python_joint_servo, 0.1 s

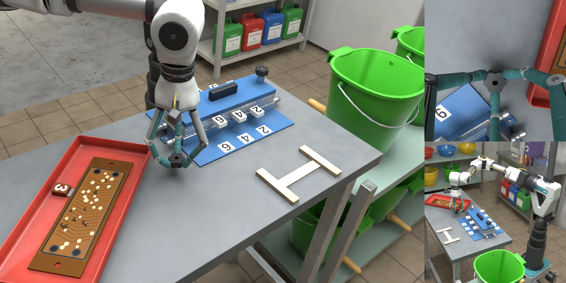R joints 119 71 -112 109 97 -88 -158, 538 -431 36, 0 0 -100, -97 -25 0, 25, tips 0 -19 198, 17 9 199, -16 9 199. Torso joints 285. Base. Camera 987 -841 587, -51 58 -63, 72 69 7
arm.servo_j([2.070, 1.246, -1.959, 1.909, 1.686, -1.531, -2.760])
arm.gripper.move(0.025)
arm.move_thumb(0.000, -0.019, 0.198)
arm.move_index(0.017, 0.009, 0.199)
arm.move_middle(-0.016, 0.009, 0.199)
torso.move(0.285)
base.move(0.000, 0.000, 0.000)

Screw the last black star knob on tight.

arm.servo_j([2.139, 1.241, -1.928, 1.912, 1.740, -1.616, -2.748])
arm.gripper.move(0.010)
arm.move_thumb(0.000, -0.003, 0.193)
arm.move_index(-0.006, -0.003, 0.190)
arm.move_middle(0.006, -0.003, 0.190)
